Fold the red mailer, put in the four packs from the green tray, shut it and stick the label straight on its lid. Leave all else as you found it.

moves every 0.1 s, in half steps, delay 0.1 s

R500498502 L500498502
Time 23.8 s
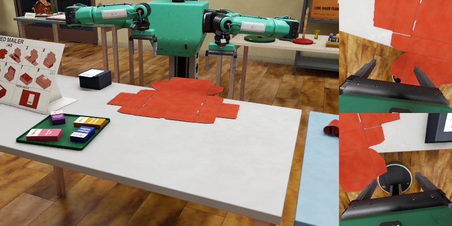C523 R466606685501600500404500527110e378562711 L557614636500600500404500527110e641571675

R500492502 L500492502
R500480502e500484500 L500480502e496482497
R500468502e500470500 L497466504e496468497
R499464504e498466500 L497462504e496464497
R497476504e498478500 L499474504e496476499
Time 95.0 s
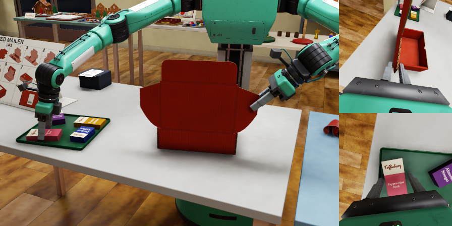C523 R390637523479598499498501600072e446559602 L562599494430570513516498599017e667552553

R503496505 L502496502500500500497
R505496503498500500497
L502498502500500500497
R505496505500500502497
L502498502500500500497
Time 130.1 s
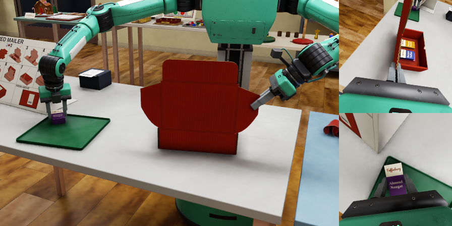C523 R390636560492598519593500538046e425554633 L562599494430570513516498599003e667552553

R506416501500498500500
R521416496500488500500
R543428490500476500500
R570452480500460500500e496478501
R591472474500446500500
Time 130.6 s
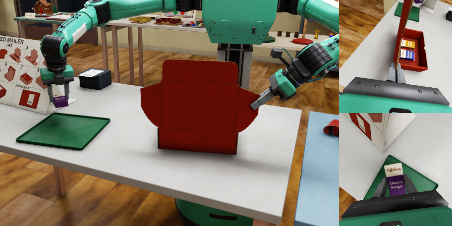C523 R396617558490598517587501549046e422547638 L562599494430570513516498599003e667552553

R609486467500436500500
R615490467502432500500
R619494465502430498500
R618494465500430498500e513504468
R618494465500430500500e514498464
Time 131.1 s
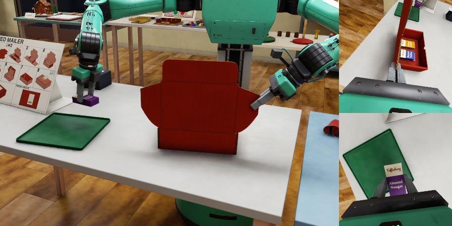C523 R424615549481598509545500590046e422546636 L562599494430570513516498599003e667552553

R618494465500430500500
R618494465500430500500
R618492465500430498500
R618492465500430498500e525504450
R618494465500430500500e530502443
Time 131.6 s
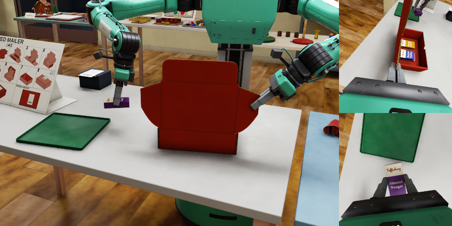C523 R457614539480598494475501597046e427547624 L562599494430570513516498599003e667552553

R618494465500432500500e532502443
R618494465500432500500e537506440
R618492465500430500500e539504441
R618494465500430500500e540504443
R615494467500430498500e547504440
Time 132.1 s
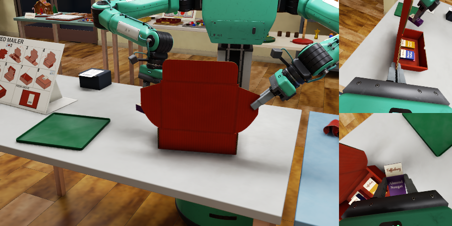C523 R485613530485598484427500568046e434547613 L562599494430570513516498599003e667552553

R613496468500432498500e549506443
R604506470500438500500e550508445
R587520475498448500500e546514454
R557548483498466500500
R526572493500484500500
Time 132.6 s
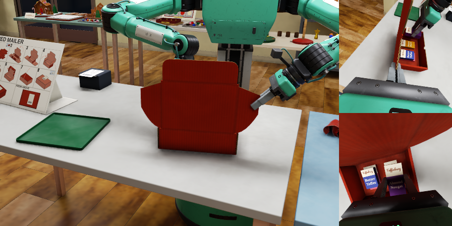C523 R511615521496598478402501520046e446548599 L562599494429570513516498599003e667552553

R508574502
R502556502
R500534502498500500500
R500518502
hold
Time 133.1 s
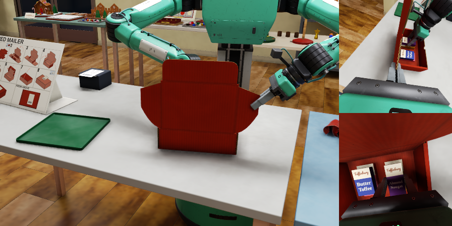C523 R513630521497598478401500515046e450557597 L562599494430570513516498599003e667552553

hold
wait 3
R500500502
hold
hold
hold
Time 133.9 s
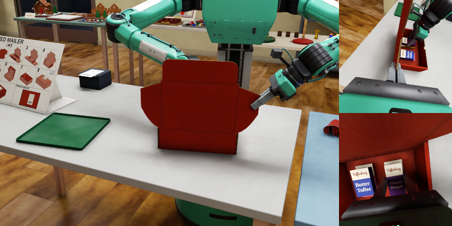C523 R513631521497598478401501516046e450557597 L562599494430570513516498599003e667552553

R500498502500500500514
hold
hold
hold
R502490502
R502476502e499484496
